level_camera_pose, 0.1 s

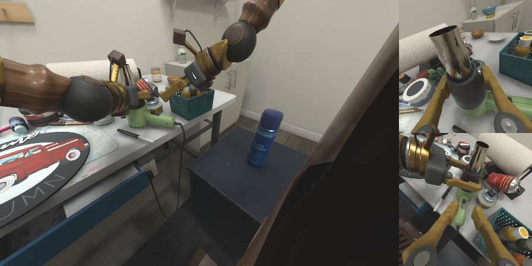R -86 132 374, -80 57 17, 20 0 98, 28. L -207 153 405, -11 31 94, 99 0 12, 62. Camera 253, 1 59 81, 100 -1 0
R479533343420557517520500598028 L448538351489531594599500512062

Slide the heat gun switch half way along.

R472537345420557517520500598028 L448538351489531594599500512052
